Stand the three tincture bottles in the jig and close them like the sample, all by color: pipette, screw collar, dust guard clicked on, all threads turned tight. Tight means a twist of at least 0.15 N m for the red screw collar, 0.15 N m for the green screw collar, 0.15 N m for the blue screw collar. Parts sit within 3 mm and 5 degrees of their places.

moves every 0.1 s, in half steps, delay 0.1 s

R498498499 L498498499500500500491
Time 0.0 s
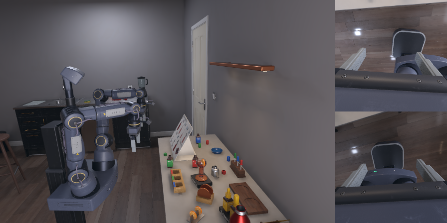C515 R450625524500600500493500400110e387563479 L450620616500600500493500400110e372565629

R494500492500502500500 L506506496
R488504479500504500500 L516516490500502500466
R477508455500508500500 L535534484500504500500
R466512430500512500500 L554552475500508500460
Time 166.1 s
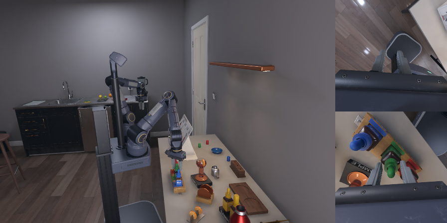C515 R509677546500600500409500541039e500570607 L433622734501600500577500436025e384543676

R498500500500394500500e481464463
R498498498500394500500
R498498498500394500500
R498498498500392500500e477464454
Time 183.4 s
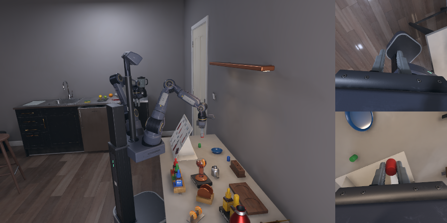C515 R563655629500600500474500403023e502556658 L418622770501600500591500458025e386543701

R440490408499524502500e491484475
R437490413499524502500e490484472
R433490413500524500500e491482470
R431490416498524499500
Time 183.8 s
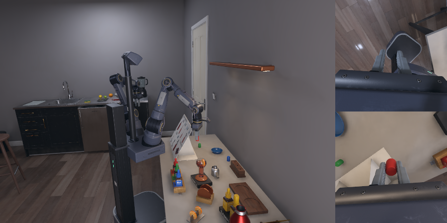C515 R550653608500600501455501410023e500551650 L418622770501600500591500458025e386544701

R427490415497526501500
R424490417499526502500
R423492419499526502500
R425496423500524500500
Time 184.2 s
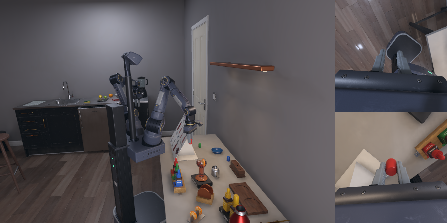C515 R534651590500600501439501421023e498548644 L418622770501600500591500458025e386543701

R422500421500524500500
R424510424499524502500
R428520426499524502500
R442534438497522501500
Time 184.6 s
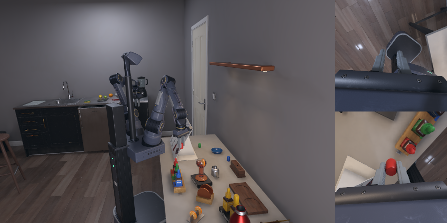C515 R515652571500600501424501435023e500545629 L418622770501600500591499458025e386543701

R460544459497518501500
R481538481500512500500
R495526493
R501512498
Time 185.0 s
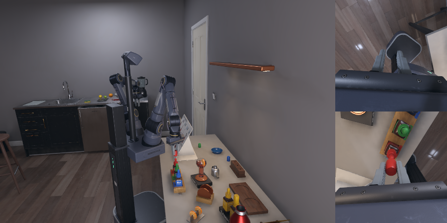C515 R508659564500600501417501444023e499544617 L418622769501600500591499458025e386543701

hold
R500500500
hold
R500502500
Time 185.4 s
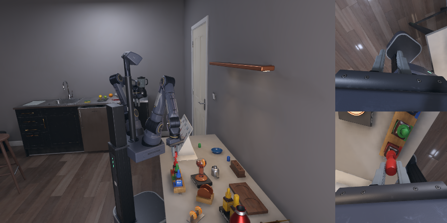C515 R508661564500600501417501445023e499544615 L418622769501600500591500458025e386543701

R500512500
R498526499
R498536499499500502500
R497538501
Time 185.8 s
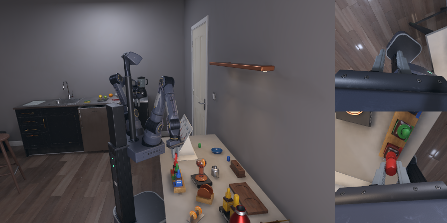C515 R508665564500600501417500445023e497544610 L418622769501600500591500458025e386543701

R499534502
R500528500
R501522498
R501522498499500497500
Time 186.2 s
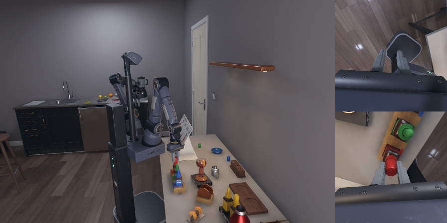C515 R508672564500600500417500445024e484545592 L418622770501600500591499458025e386543701

R500518500
R497510501
R495494502502500501500e525494529
R497486501e563490565
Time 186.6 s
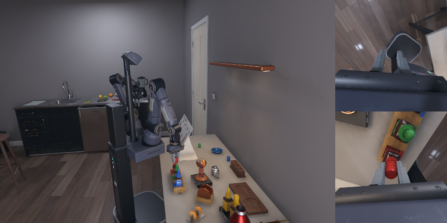C515 R508673563501600500417501445023e484545591 L418622769501600500591499458025e386544701

R498480504e573494572
R499480502499500502500e559500560
R500484500e532500539
Re509500514
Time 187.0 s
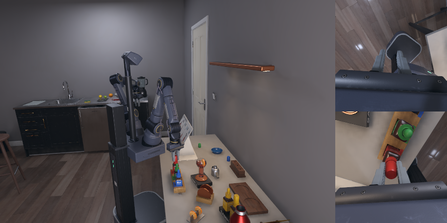C515 R508670564500600500417500445023e495545603 L418622769501600500591500458025e386544700

hold
hold
R497508501
R499516502e488502471
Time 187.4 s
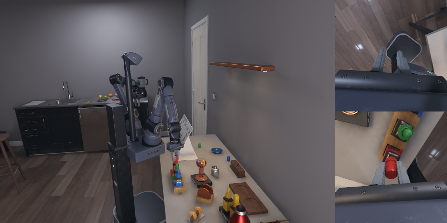C515 R508670564500600500417500445023e494545602 L418622769501600500591500458025e386544700

R500516500e497504476
R500512500500500500511e504504484
Re502502492
hold
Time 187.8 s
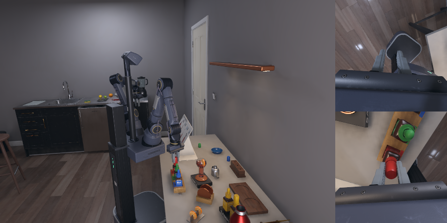C515 R508673564500600500416500445023e494545598 L418622769501600500591500458025e386543701

hold
hold
hold
hold
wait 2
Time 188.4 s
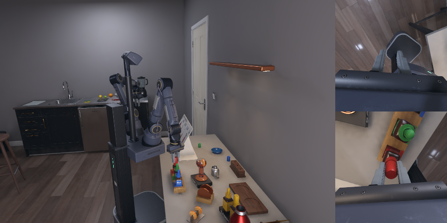C515 R508673564500600500416500445031e494545598 L418622769501600500591500458025e386543701

hold
R499498502
R498490504503500499500e442494477
R499484502e398494453
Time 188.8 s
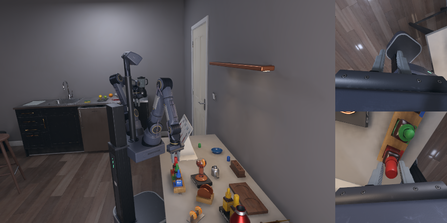C515 R508673564500600500417500445034e489545596 L418622769501600500591500458025e386544701

R497480496498500499500e413498464
R499474497
R502458501
R510448507
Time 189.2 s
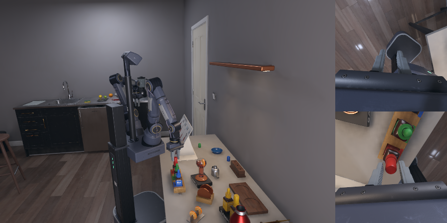C515 R508667564500600500417500445034e470544591 L418622769501600500591500458025e386543701

R534458522500498500500
R560476540502494501503
R580488553502494501500
R590496561500494500505
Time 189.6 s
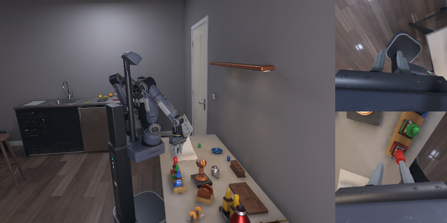C515 R515660568500600500418500443034e467544592 L418622769501600500591499458025e386543701

R590500561500494500500
R588502560500496500500
R587504561501496498500
R586506565501494498500
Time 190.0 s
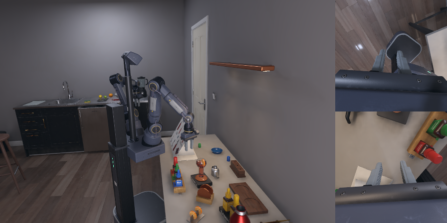C515 R537659583499600499420499440039e487544595 L418622769501600500591500458025e386543701

R581506569501494498500
R576506578501494498503
R567506584501494498500
R557504589500494500500
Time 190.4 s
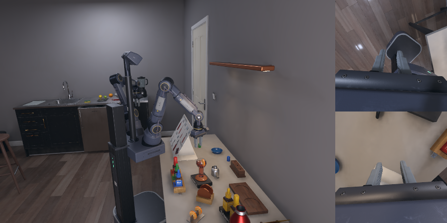C515 R553661597500600500422500437039e498546600 L418622769501600500591500458025e386543701

R548504595500494500500
R539506599501494498500
R529506601501496498500
R520504605501496498500
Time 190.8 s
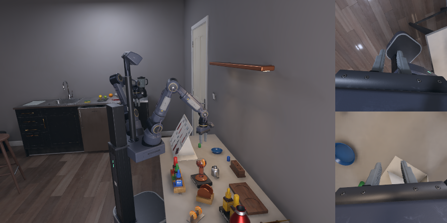C515 R565662621500600500426500433042e510550612 L418622770501600500591500458025e386543701

R510504607500494500500
R502506605500494500500
R497510605501494498500
R495514604503494499500
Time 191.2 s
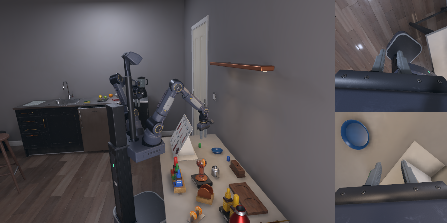C515 R567664642500600499428499431042e514551620 L418622770501600500591500458025e386543701

R495522601502496501500
R496534599500496500500
R498552591501494498500
R498562569501494498500
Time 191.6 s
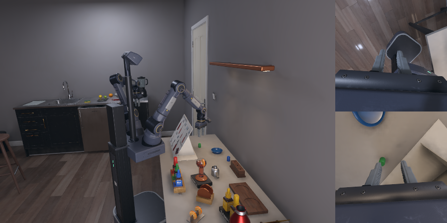C515 R566671667500600499431499427042e521559638 L418622770501600500591500458025e386543701

R497566544
R498558521502496501500
R498544508
R500524500
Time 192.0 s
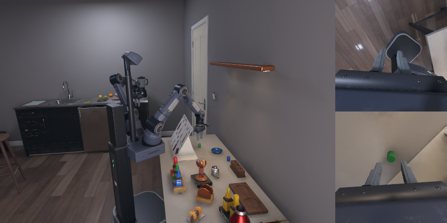C515 R566683676500600499433499425042e525565646 L418622770501600500591500458025e386543700

R499510497501500498500
hold
hold
hold
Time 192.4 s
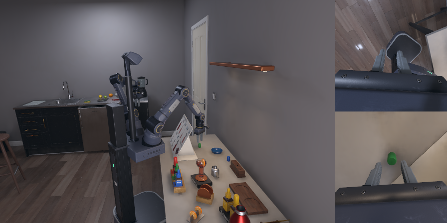C515 R566687676500600500434500425042e527567647 L418622770501600500591500458025e386543700

R499512497
R497528496
R497538496
R497542496
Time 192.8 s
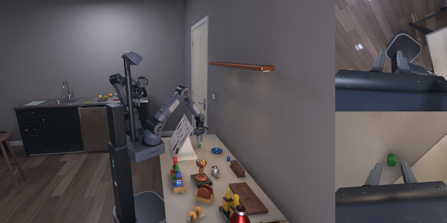C515 R566691676500600500434500425042e529570649 L418622770501600500591500458025e386543700

R498534499
R498522499
R501508498
hold
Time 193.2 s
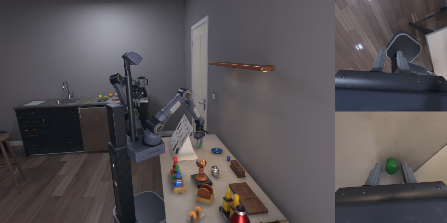C515 R566697676500600500434500425042e531573650 L418622770501600500591500458025e386543700

hold
R498498499500500500460
R498498499500500500460
R498500499500500500460
hold
